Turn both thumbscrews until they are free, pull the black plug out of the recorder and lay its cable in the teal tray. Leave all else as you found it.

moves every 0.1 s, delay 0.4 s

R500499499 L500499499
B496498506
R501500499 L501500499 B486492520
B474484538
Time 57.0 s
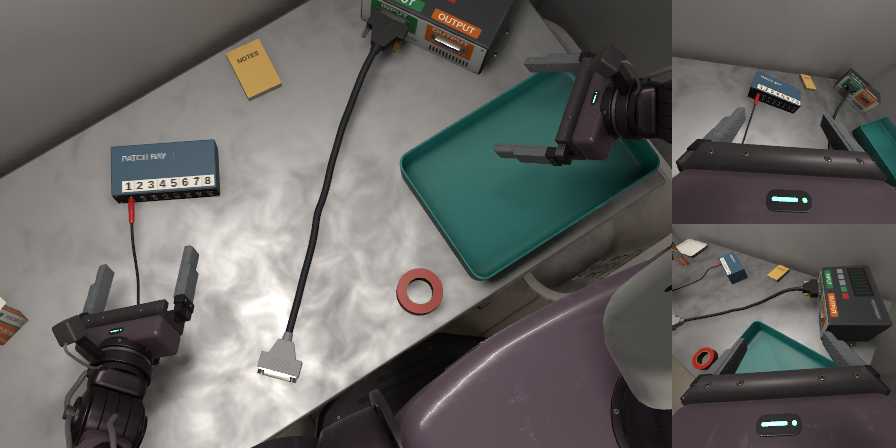C575 R555758357426562526535502594110e664678306 L444766309505544590592463513110e464691189

B465478551
B460475557
B462476554
B470481544
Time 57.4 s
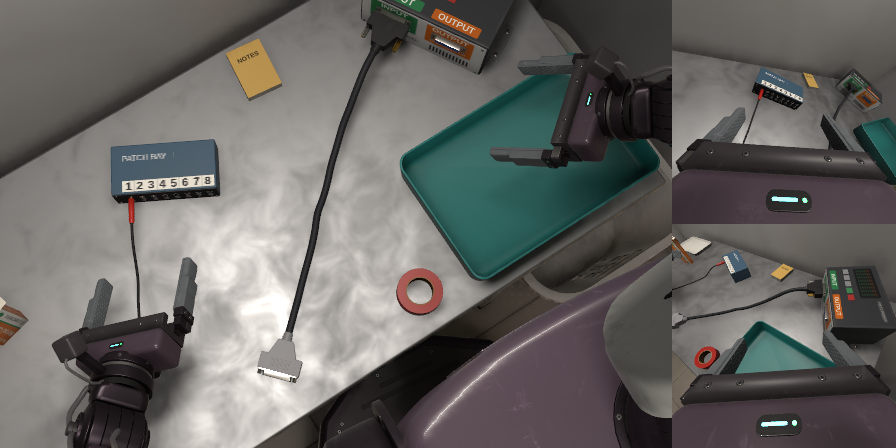C575 R553758355425563522531503595110e664678307 L444767302502544590591462517110e468691184

B481489528
B494496511
hold
hold
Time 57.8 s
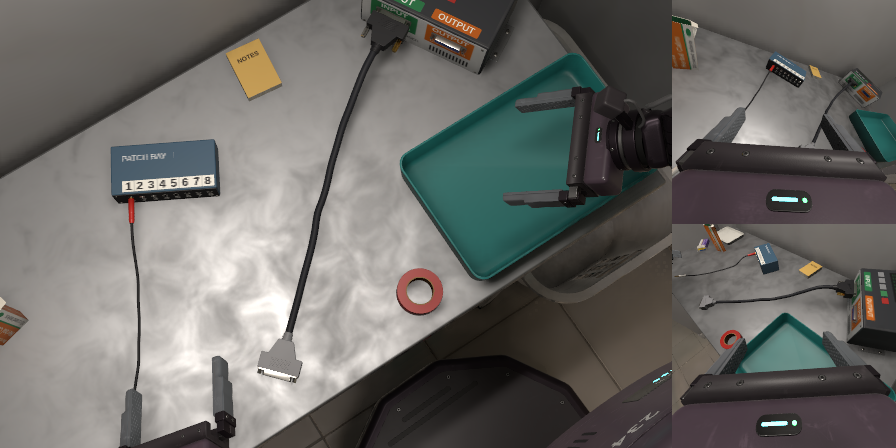C575 R554757340422562510514502599110e670677314 L456765271486543589587463531110e496690161

hold
hold
hold
hold
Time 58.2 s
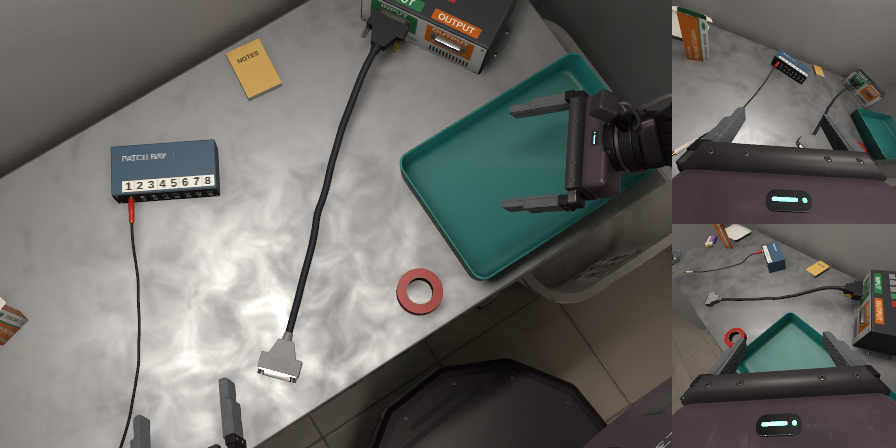C575 R552758340422562507511503599110e670678317 L456766267484544588586463535110e505691155

hold
hold
hold
hold
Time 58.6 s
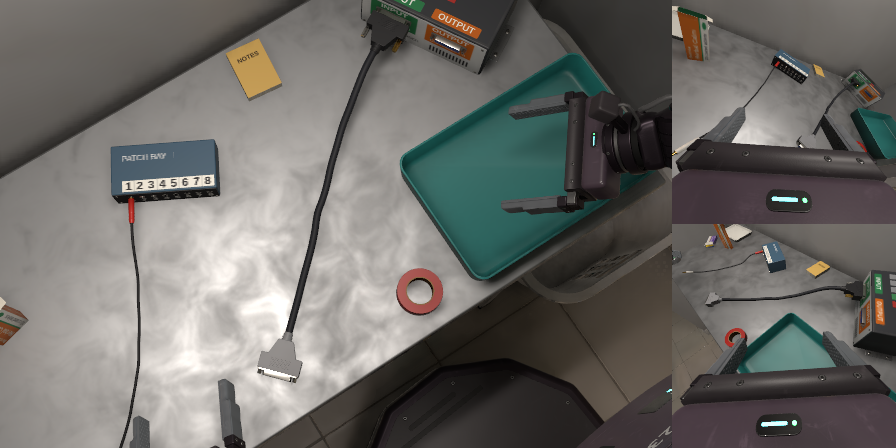C575 R553758340422562507511502599110e670678317 L457766267484544588586463534110e505691155

R502498498e501500501 L502498498e500501498
Re502501503 Le500504497
Re502502505 Le500506496
Re502503506 Le499507495
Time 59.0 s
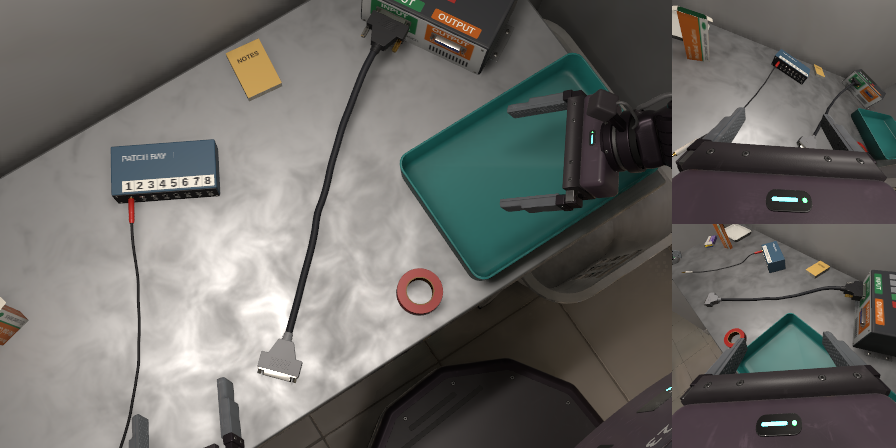C575 R552758340422562507511503599110e670678317 L456766267484544588586463535110e505691155

R500499500e503502507 Le499509494
Re502501508 Le500510494
Re502500508 Le500509495
Re501500508 Le500508496
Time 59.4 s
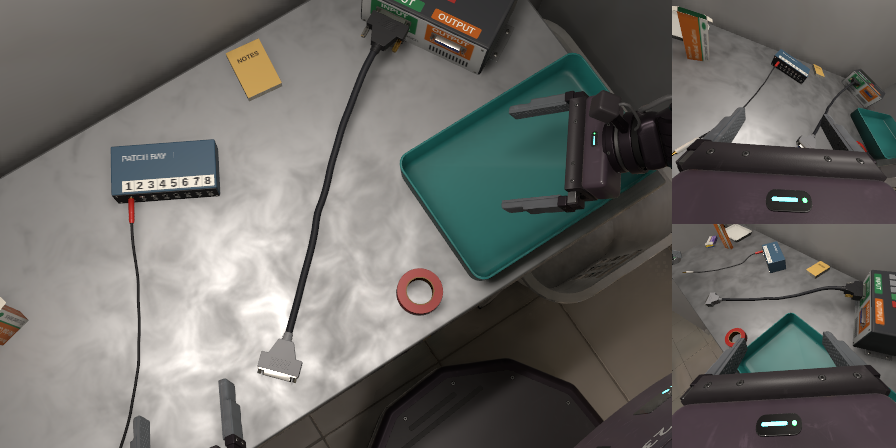C575 R553758340422562507511503599110e671678318 L457766267484544588586463535110e505692154

R501500499e500499507 L500499500e500508497
Re500499505 L500500500e500506498
R500500500
hold
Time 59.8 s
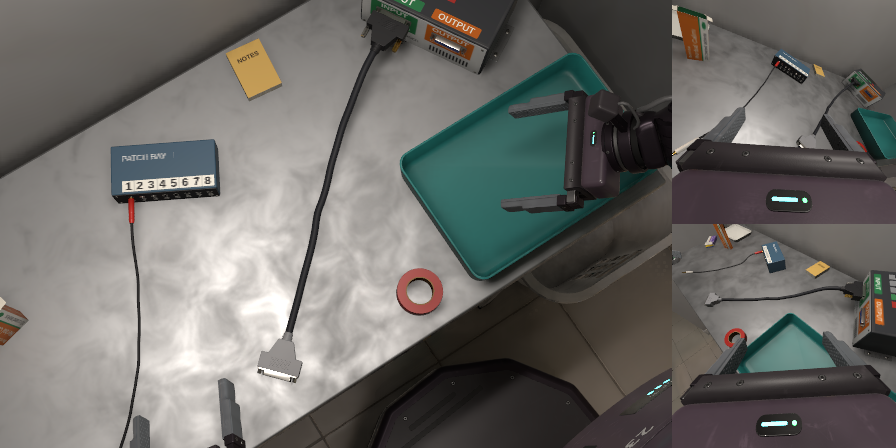C575 R553758340422562507511502599110e672679321 L457766267484544588586463535110e505696151

hold
hold
R499501503500503498460
R494502509499505496460
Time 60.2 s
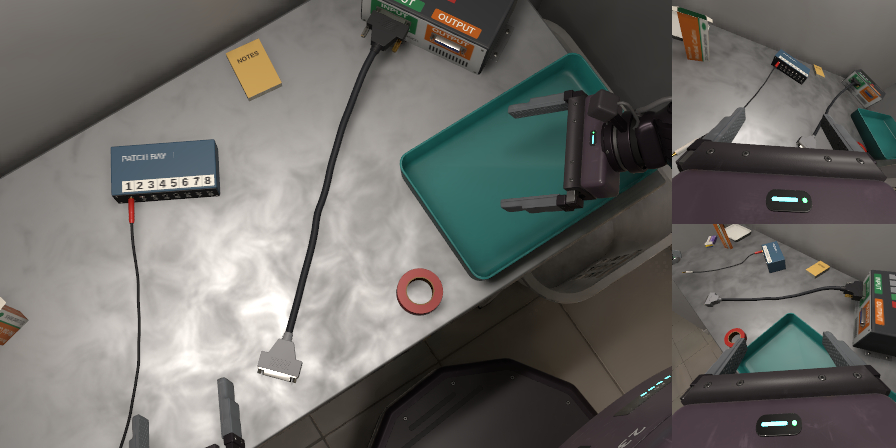C575 R552758340422562507511503599110e672678323 L457766267484544588586463535110e505698150

R486503520499507494460
R479505529498509492460
R474506533498509492467
R472506535499508493500
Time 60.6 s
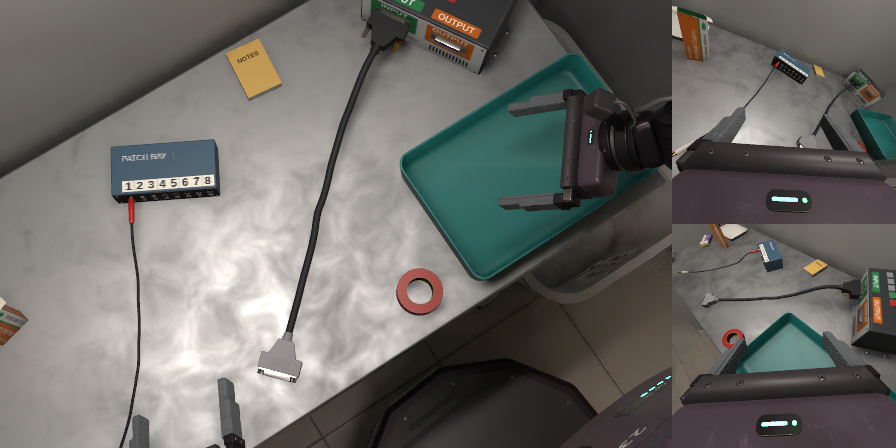C575 R552758341424564509514503599110e672680323 L457766267484544588586463534110e505698150

R471508535499508494500
R471510533499508494500
R472513530499507493500
R475515527499507493500
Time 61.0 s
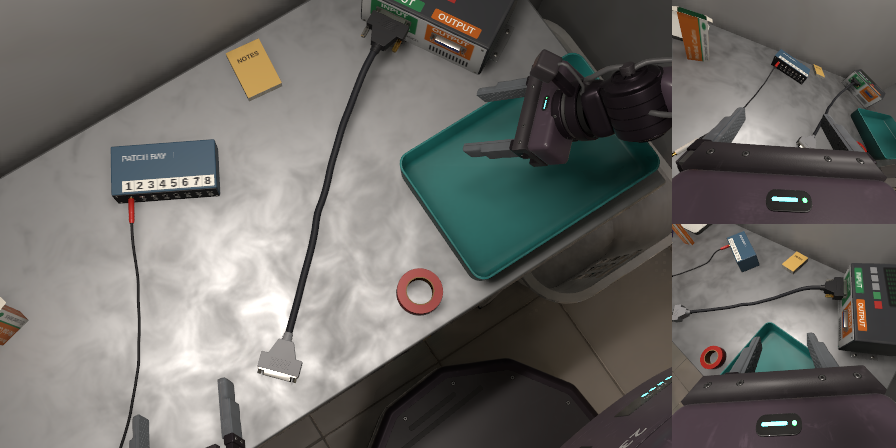C575 R541761354433572517527503596060e663698322 L457766267484544588586463535110e505698150

R481515519499507495500
R488513512499506496500
R495507506
hold
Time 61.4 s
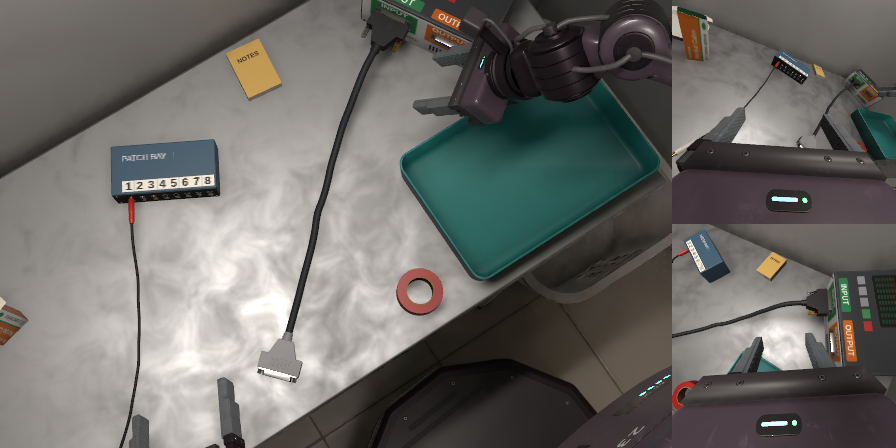C575 R528767369443579523538501593060e643711328 L457766267484544588586463535110e505698150

hold
hold
hold
hold
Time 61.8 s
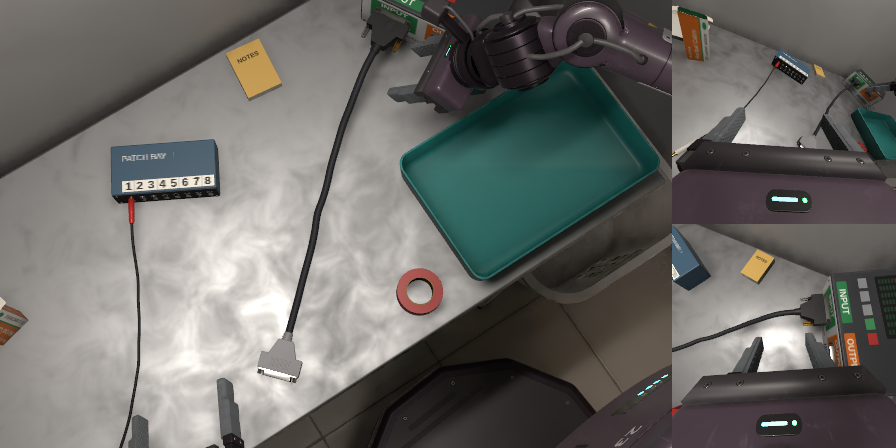C575 R523771374448582525544500590060e631715330 L457766267484544588586463535110e505698150

R502499500
hold
hold
hold
R498508500e495506497
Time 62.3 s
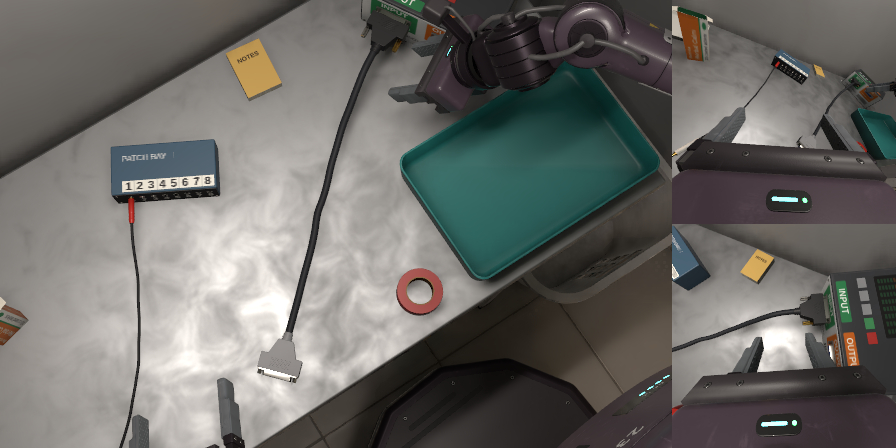C575 R523771374448582525544500590060e632715330 L457766267484544588586463535110e505698150

R495518500500501500500
R492524502
R488526505
R488525505
R488520505
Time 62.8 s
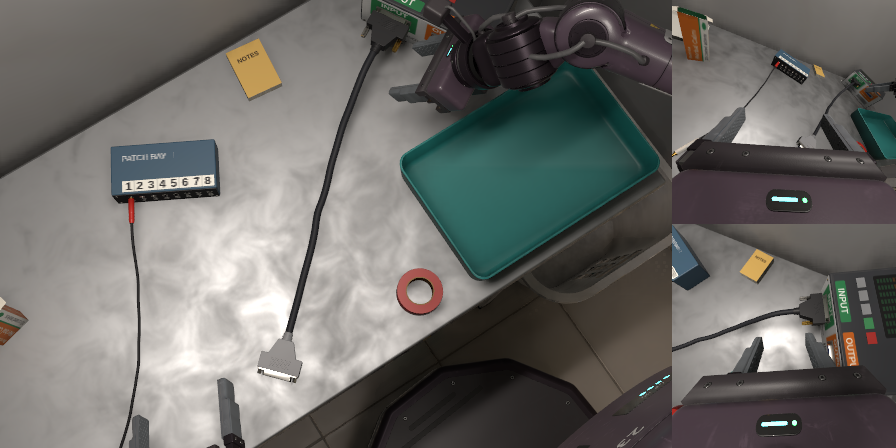C575 R523773374448582525544500590060e631716330 L457766267484544588586463534110e505698150

R488508506
R489496506
R491490505
R491487505
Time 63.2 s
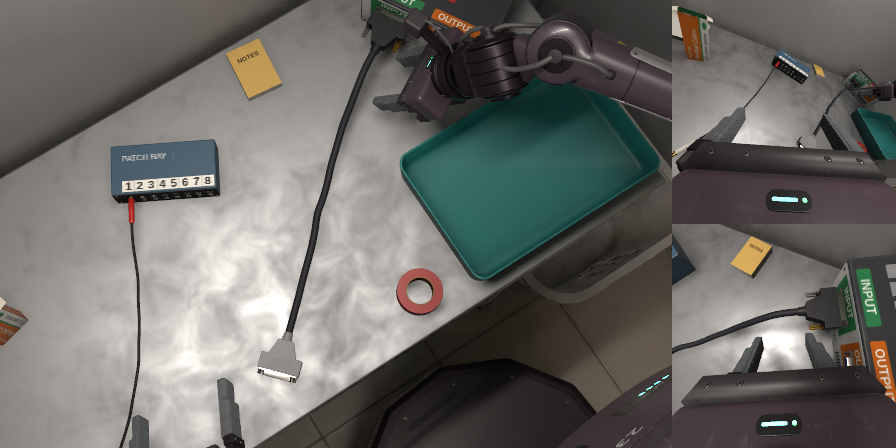C575 R518784376449582525545500589060e625718329 L457766267484544588586463535110e505698150

R493483504
R495479503
R498476502
R501475500504499502500
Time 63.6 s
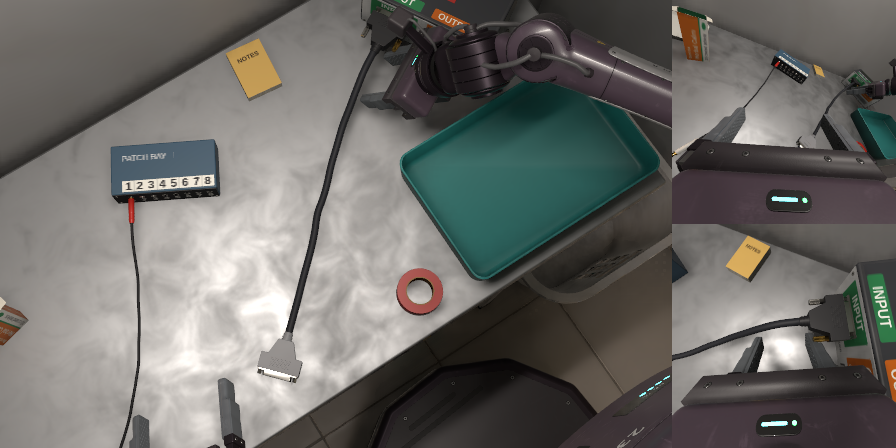C575 R514786377450583525545500589060e619719329 L457766267484544588586463534110e505698150

R505479498
R508486496
R509495496
R507503497e507502495
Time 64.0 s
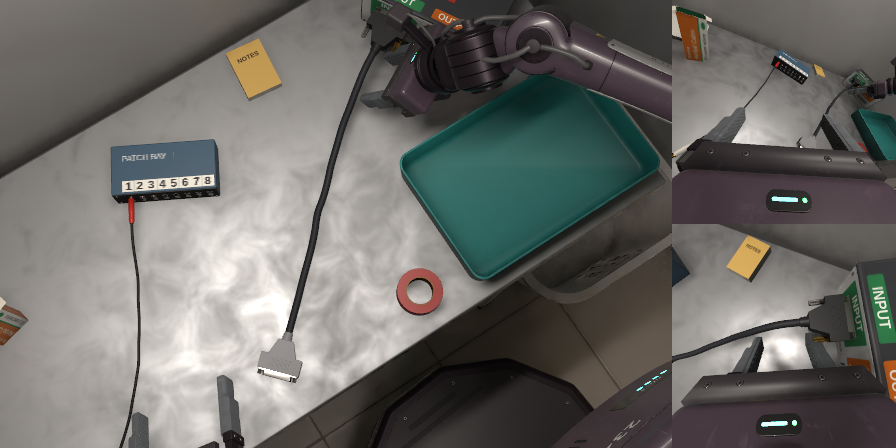C575 R514786377450584523546503589060e620718330 L456766268484544588586463535110e505698150

R499515500
R490523505
R486522508
R486517507
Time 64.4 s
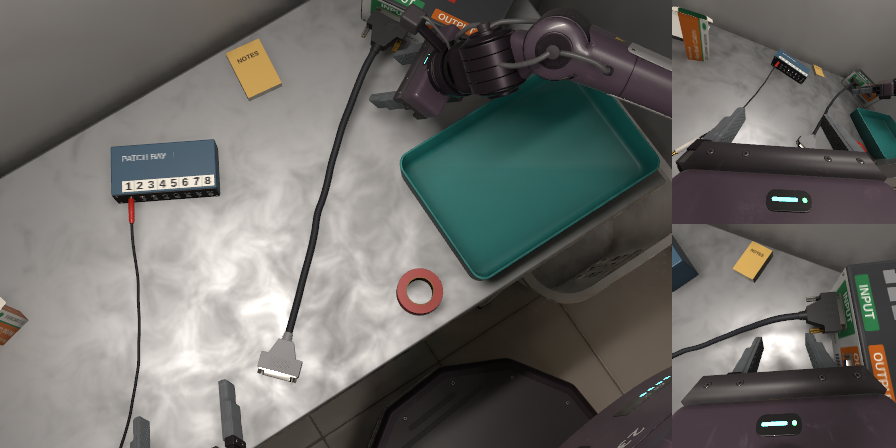C575 R518781375449582525545501589060e625717329 L457766266484544588586463534110e505698150

R489506505
R495495502
R503485498
R508475496
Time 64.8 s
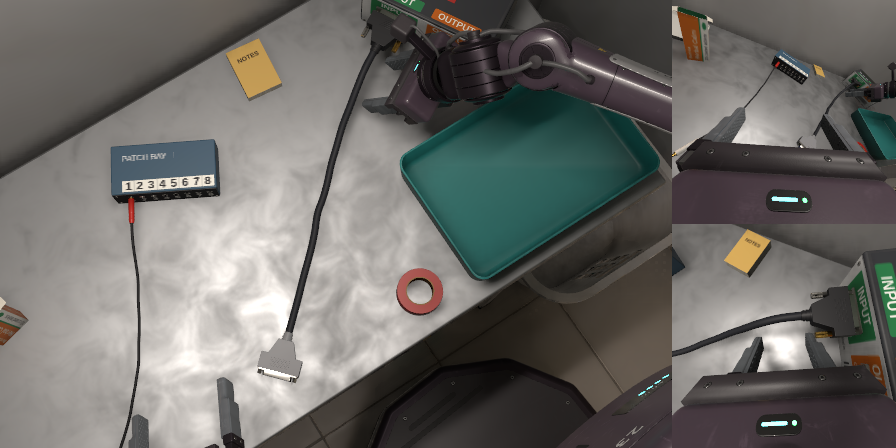C575 R514790377449582526545500589060e619719328 L456766267484544588586463535110e505698150

R511471495
R511473494
R512485493
R510496494
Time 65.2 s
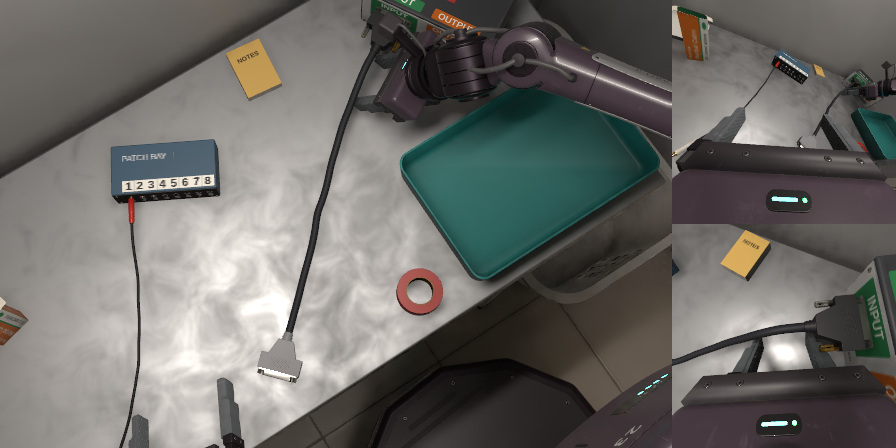C575 R512791378449582525545500589060e617719329 L457766267484544588586463534110e505698150

R503512499e498504496
R493523505e483507497
R486523509
R485518509
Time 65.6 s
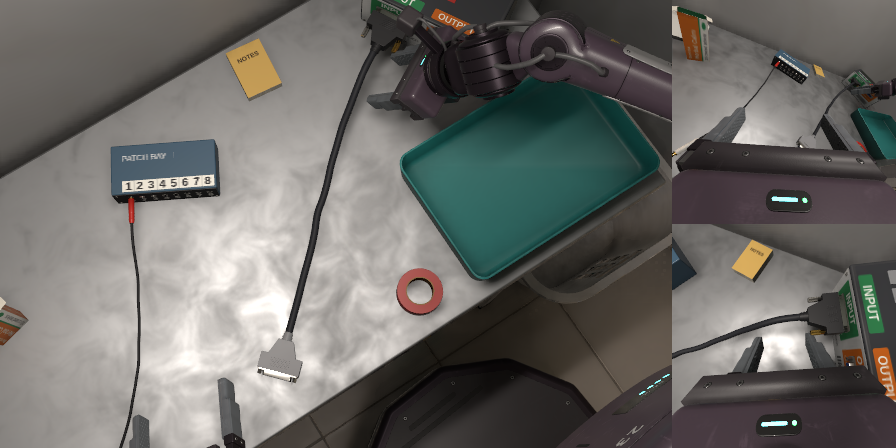C575 R517782375449582525545501589060e624718329 L457766267484544588586463534110e505698150

R489507505
R495495502
R503484498
R508475495
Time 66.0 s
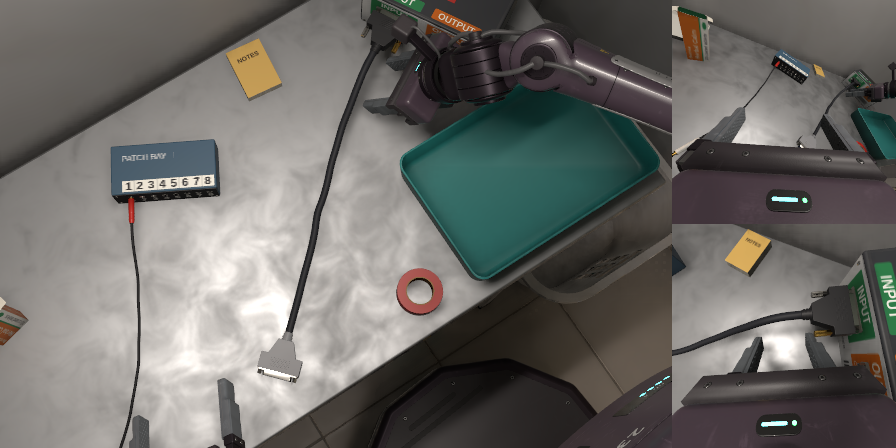C575 R514790377449582526545500589060e620720328 L457766267484544588586463535110e505698150

R510471493
R510473491
R510485490
R510495490
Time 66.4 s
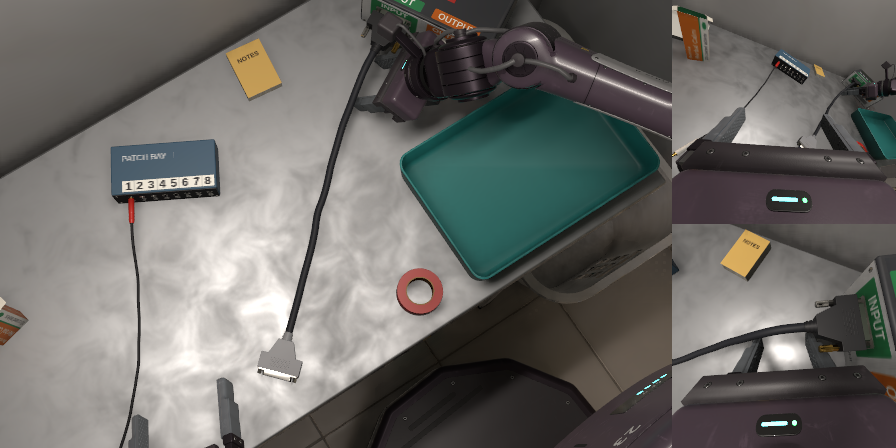C575 R512791378449582525545500589060e617719329 L457766267484544588586463534110e505698150

R513496495
R514491500
R510493501
R504497500
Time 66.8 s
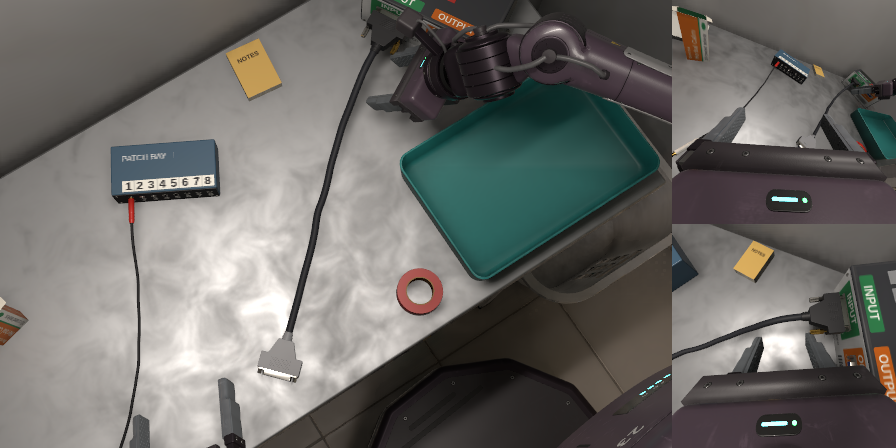C575 R517782374449582526545500589060e624718329 L457766267484544588586463534110e505698150

hold
hold
hold
R495493504
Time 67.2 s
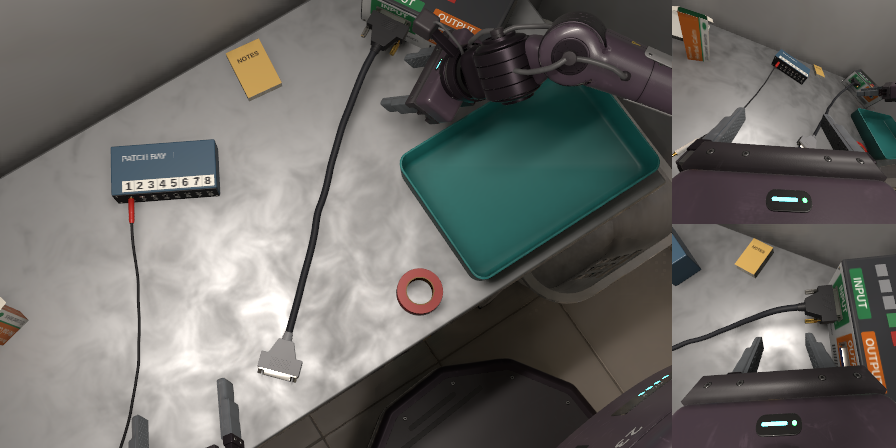C575 R521779373449582526545500589060e629717329 L457766267484544588586463534110e505698150

R487488508e483502504
R480487511e475501505
R475488513e470499508
R472490515e467497509
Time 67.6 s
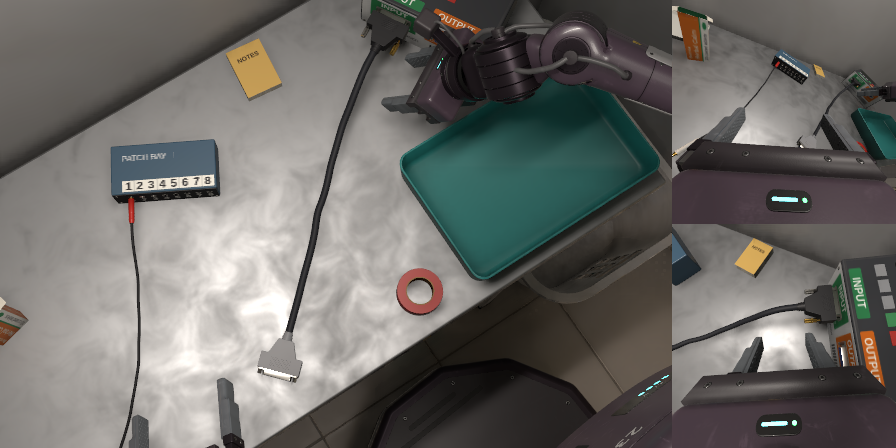C575 R521779373449582526545500589060e629717329 L457766267484544588586463534110e505698150

R472496514
R478506511
R487515507
R499515501
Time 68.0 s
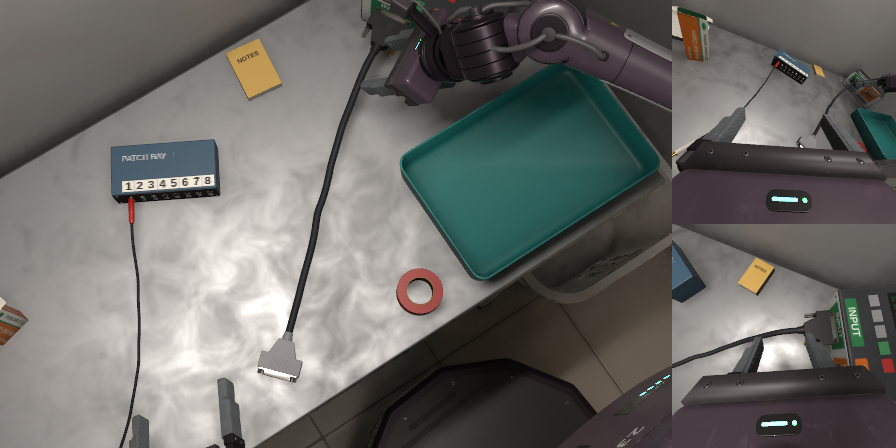C575 R512774378449582526545500589060e620717331 L457766267484544588586463534110e505698150

R508511496
R511509495
R513513494
R511517495
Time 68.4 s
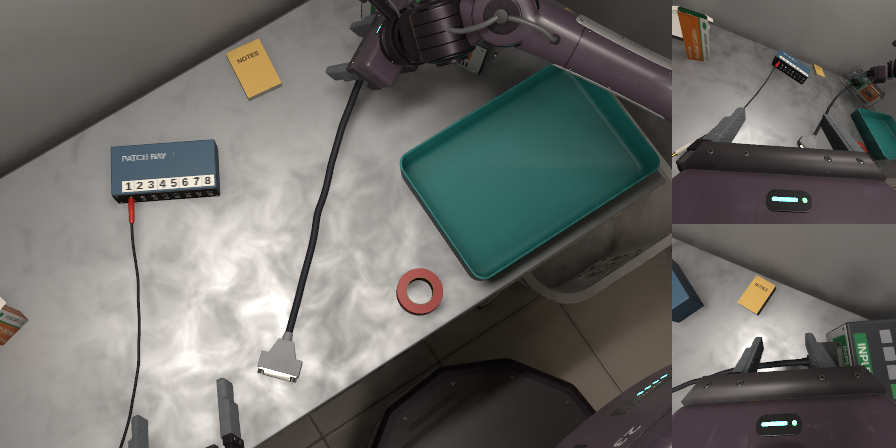C575 R502777383449582526545500589060e608716333 L456766267484544588586462535110e505698150

R508522497
R504527499
R499531501
R495530503
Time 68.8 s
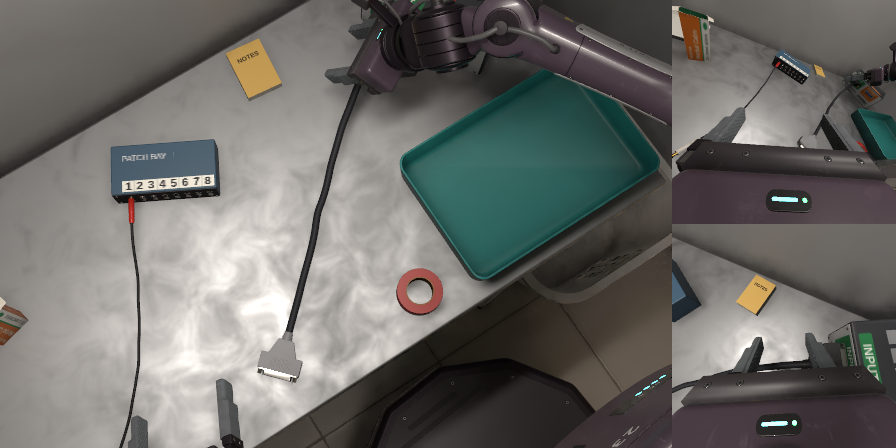C575 R502779383447580527544499590061e610716332 L456766267484544588586462535110e505698150

R495525504
R495526504
R496520504
R498510503
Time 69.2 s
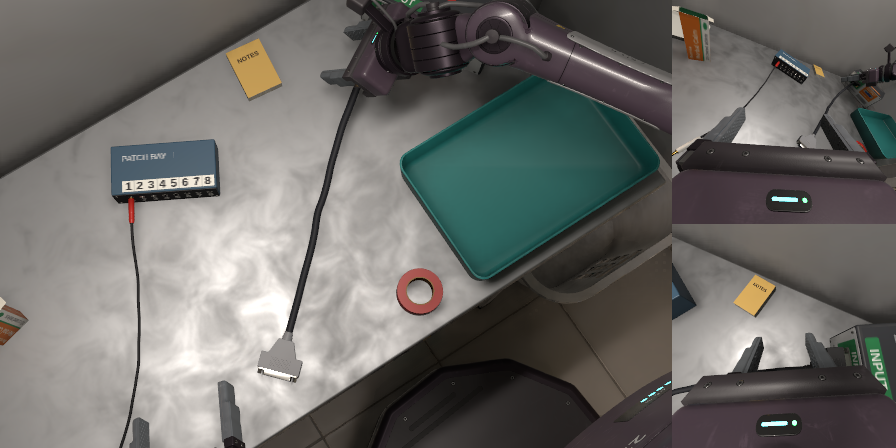C575 R500782384447580528543497590061e606716332 L457766266484544588586463535110e505699150

R500498502
R505484499
R511474495e519504501
R518472491e525506499
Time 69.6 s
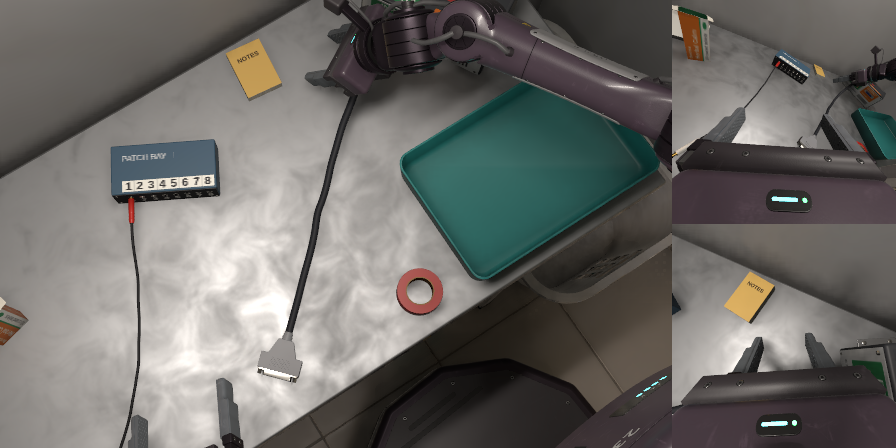C575 R495790387449582526544498590060e596714332 L456766267484544588586462535110e505698150

R519475488
R515489491
R510504495
R502512499
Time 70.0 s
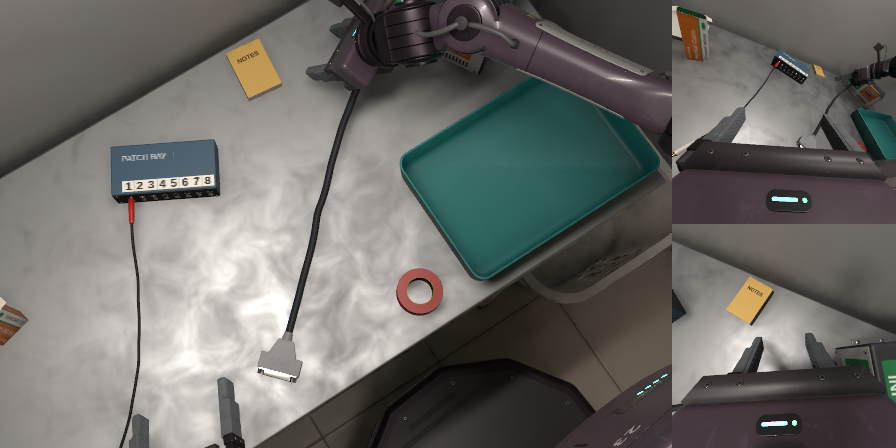C575 R496784386449582526545500589060e600715333 L457766267484544588586463534110e505698150

R497519501
R493525503
R490528503
R490526501
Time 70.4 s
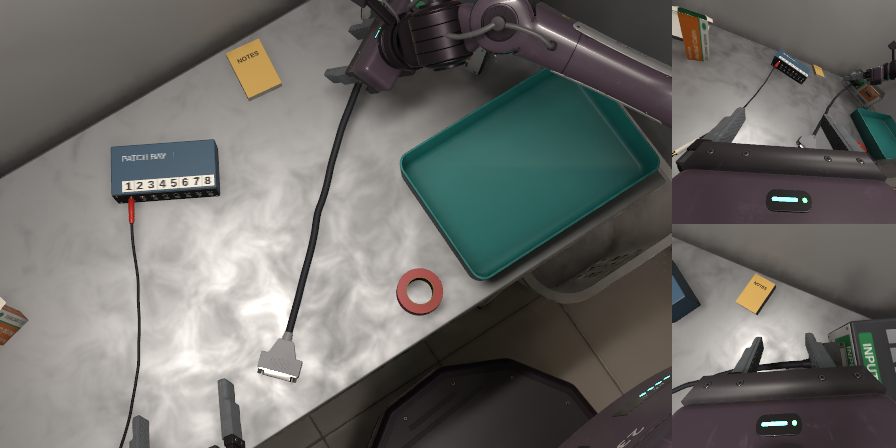C575 R502778383448581526545500589060e608716332 L457766267484544588586463534110e505698150

R491523500
R494509500
R498497500
R505483498
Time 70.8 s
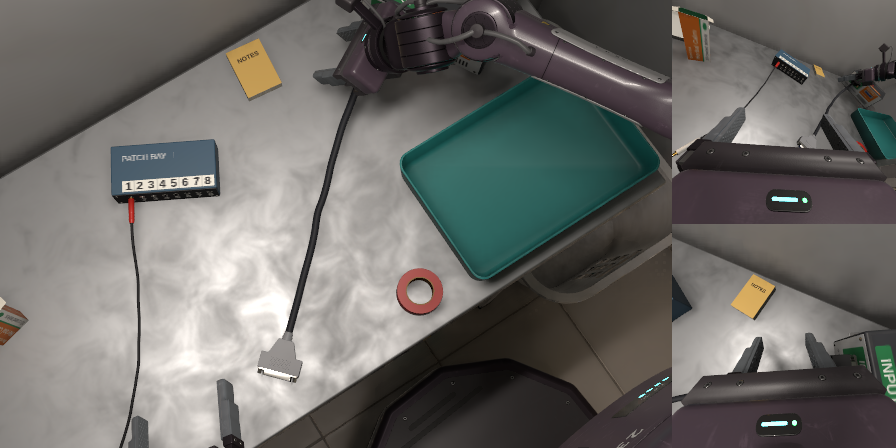C575 R497785385448581527544499590060e601716332 L457766267484544588586463534110e505698150

R513474497
R517474496
R517475497e520502501
R520475498e520501501
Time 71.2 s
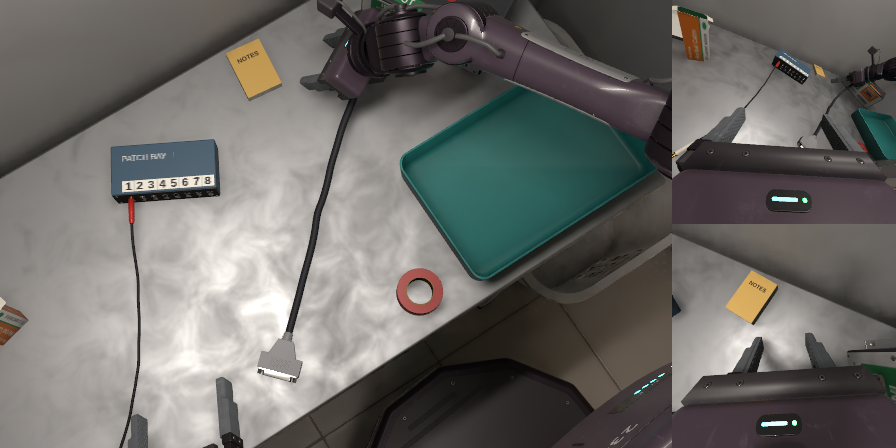C575 R493790386449582526544499590060e595715332 L456766267484544588586462534110e505698150

R522475499e521499502
R520480501e516498503
R516487502e510498502
R508493501
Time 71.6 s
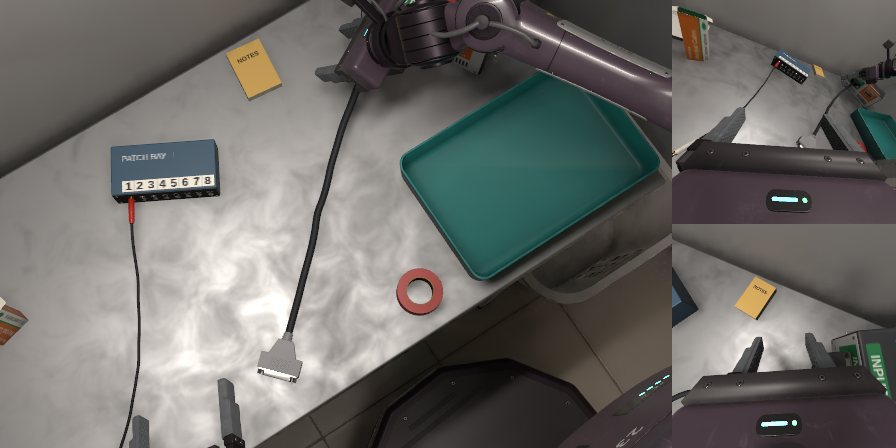C575 R500779384449582526545500589060e605715333 L457766267484544588586463534110e505698150

hold
R501500500
hold
R501499499500500500511 L502499499500500500487
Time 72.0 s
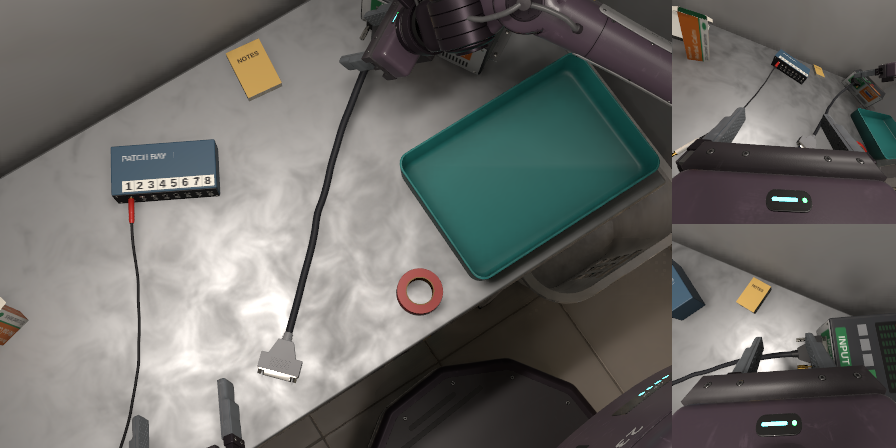C575 R508770384449582526545500589060e613715334 L457766267484544588586463534110e505698150

R501498499500504500500 L502499499499501501500
R502497500500508500520 L503500499498503502470
R502496501500513500500 L504500499496505503500
R502495502501517500500 L505499499495506503500
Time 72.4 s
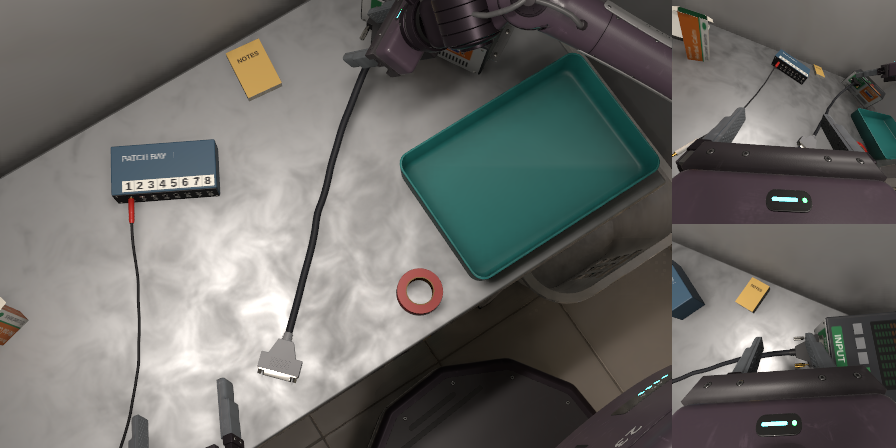C575 R508770385449582526545500589060e614715334 L456766267484544588586463534110e505698150

R503495502501518500500 L507499499494508504500
R503496502500518500500 L509500499493509504500
R503497501500518501500 L512500499493508504500
R503497501501518501500 L513499499493508504500
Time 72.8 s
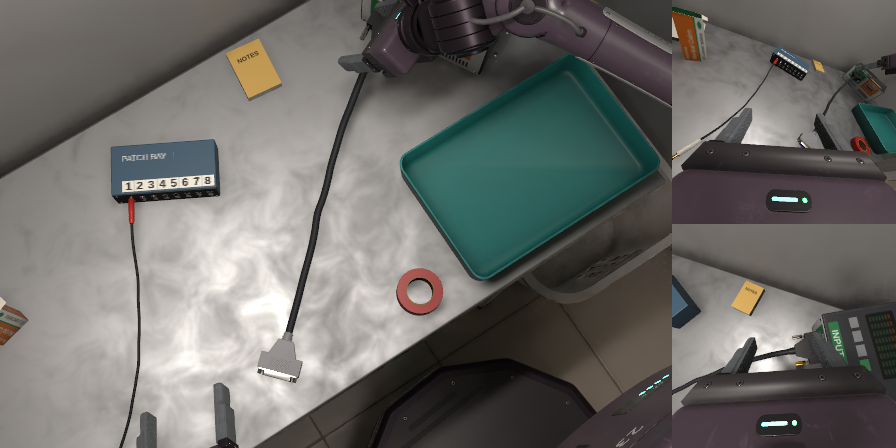C575 R509769385452582532555500583080e614716333 L457766267486547587588466532083e503697150

R504497502501519500500 L515499499493509504500
R504497501501519500500 L516500499494509505500
R504498501501518500500 L516501500494508505500
R504499501500518500500 L516501501493508504500
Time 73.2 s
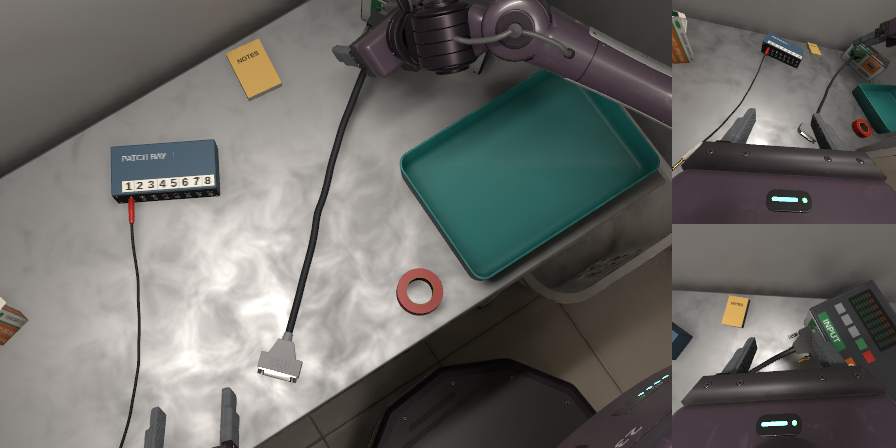C575 R509767386463582544576500565080e612718330 L461766267494555583594474524080e497692149

R504500500500518500500 L517502501493509504500
R504500501501518500500 L517503501493509504500
R504500500501518500500 L517505502493508504500
R504500500501518500500 L517506503493508505500
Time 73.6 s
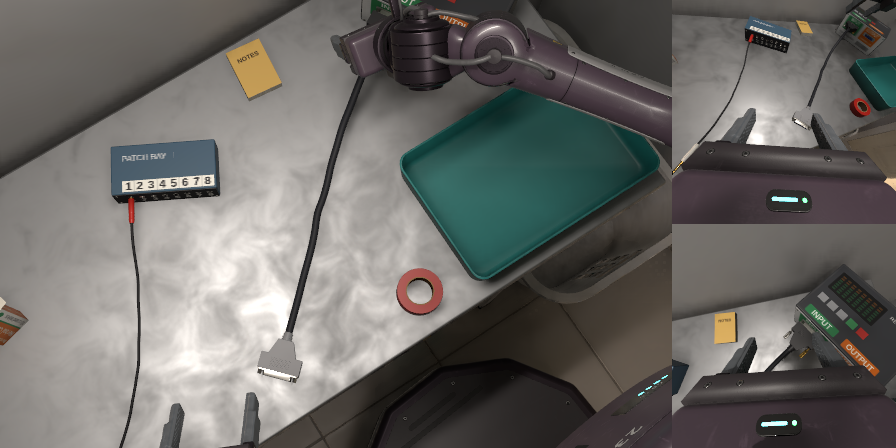C575 R510766387477581554591499541080e608718330 L467767266501563578598483513080e492688150

R504501500500518500500 L515507504493509505500
R505501500500519500500 L514509504493509504500
R504502499501519500500 L513511505493508504500
R504502499501518500500 L512513505494508504500
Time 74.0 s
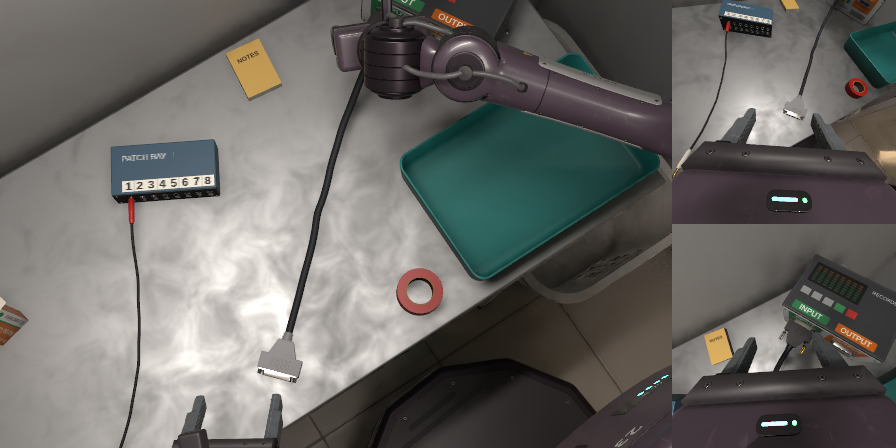C575 R511767387493581558599499513080e602718330 L474769267506571570599489502080e485686153

R504502498500518500500 L509514506494508504500
R504502498500517501500 L508513507494507504500
R504502499501514500500 L506510506496505503500
R503501499500510500500 L505507503497504502500
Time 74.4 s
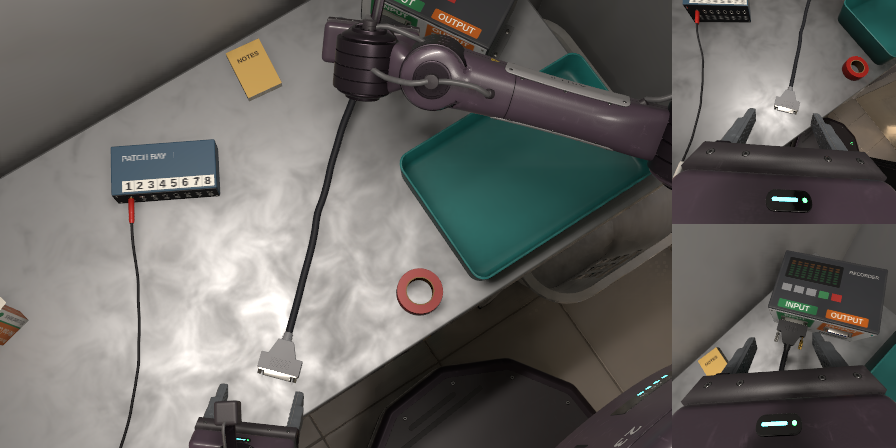C575 R513768387510580559599499484080e594716329 L480773270510579561599496490080e479687158

R502500499500505500500 L503504501
hold
hold
hold
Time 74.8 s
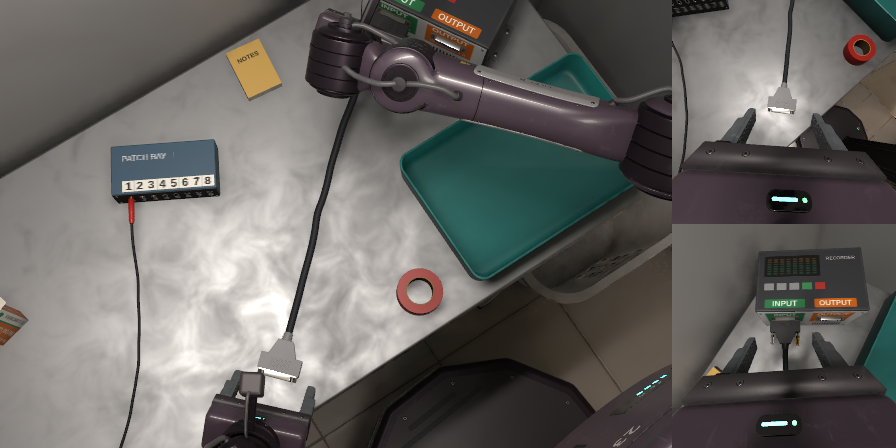C575 R514769387524580555592500460080e586714328 L483779273511584553598500479080e478696164

hold
hold
L502498499
hold
hold
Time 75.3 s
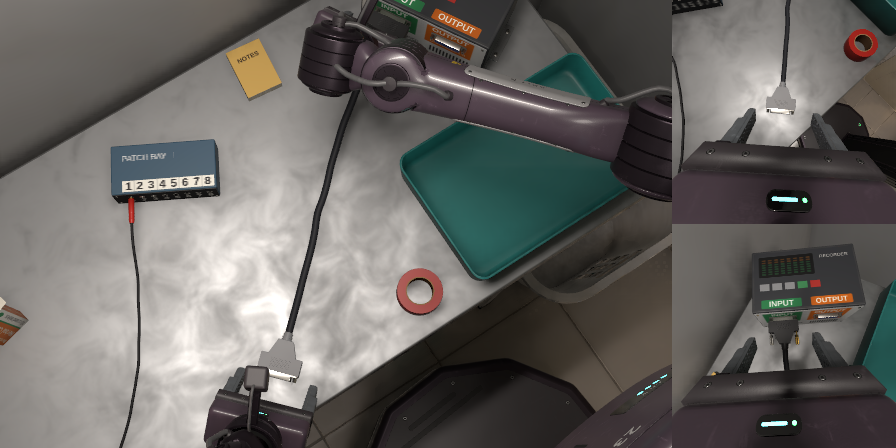C575 R514769387527580554590500456080e585713328 L483780273512585551597500478080e478697165

hold
R505507505500501501497 L501507506500501500500
R508514510500501501496 L500515512500502500497
R508517511 L501518514500502500500
R507515510 L502517512
